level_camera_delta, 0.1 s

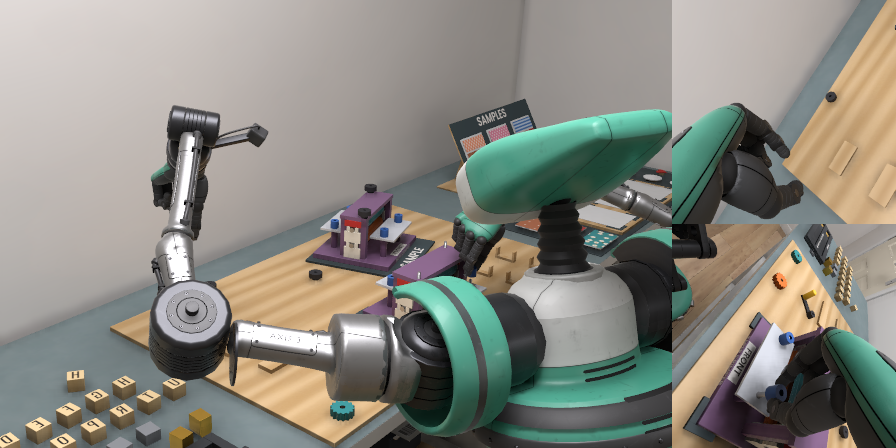R 265 642 1430, -20 97 17, -64 0 -77, 4, tips 15 33 124, 16 59 126, 7 45 63, -10 42 56, -22 42 51. L -222 513 1281, 0 100 0, 39 0 -92, 15, tips 15 -26 124, 15 -68 126, 7 -44 74, -10 -40 66, -22 -39 60. Base. Camera 1566, 1 37 93, 100 -2 0

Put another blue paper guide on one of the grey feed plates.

R500502501499500501496t501515496i502487495m500500500r500500500l501499501 L500500500500500500501t500500500i500500500m500500500r500500500l501500499 B500500500
